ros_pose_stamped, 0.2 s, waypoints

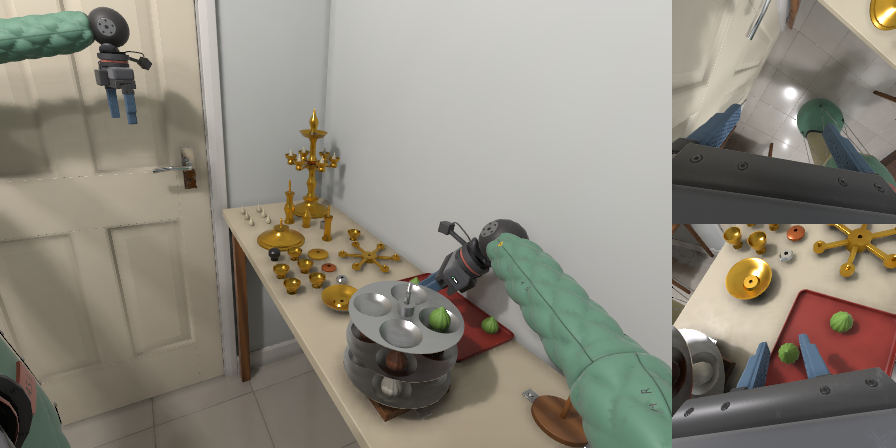R 811 -227 71, -17 62 -77, 97 26 0, 40. L 512 558 358, 0 0 -100, 0 -100 0, 110. Base. Camera 161 -530 521, 69 60 -40, 68 -73 6
right_pose: {position: {x: 0.8106, y: -0.2274, z: 0.0711}, orientation: {x: -0.571, y: -0.746, z: -0.207, w: 0.271}}
right_gripper: {position: 0.0399}
left_pose: {position: {x: 0.5121, y: 0.5583, z: 0.3575}, orientation: {x: 1.000, y: 0.000, z: -0.001, w: 0.001}}
left_gripper: {position: 0.1100}
base: {forward: 0.0000, left: 0.0000, turn_left: 0.000}

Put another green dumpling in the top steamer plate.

right_pose: {position: {x: 0.8104, y: -0.2283, z: 0.0699}, orientation: {x: -0.571, y: -0.746, z: -0.207, w: 0.271}}
left_pose: {position: {x: 0.5119, y: 0.5584, z: 0.3575}, orientation: {x: 1.000, y: 0.000, z: 0.000, w: 0.000}}
